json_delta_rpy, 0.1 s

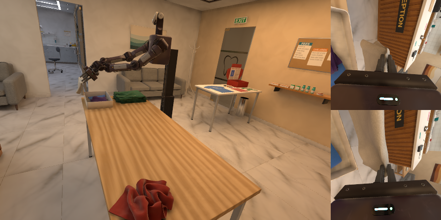R 818 -115 1047, 74 19 -64, 62 16 77, 8. L 768 73 1048, 74 19 -65, 63 16 76, 8. Base. Camera 452 1718 1423, -29 -89 -36, -96 27 11

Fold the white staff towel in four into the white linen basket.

{"right": {"position": {"x": -1.1, "y": 0.9, "z": 0.8}, "grip": 0.06}, "left": {"position": {"x": -0.1, "y": 0.1, "z": 0.4}, "grip": 0.05}}
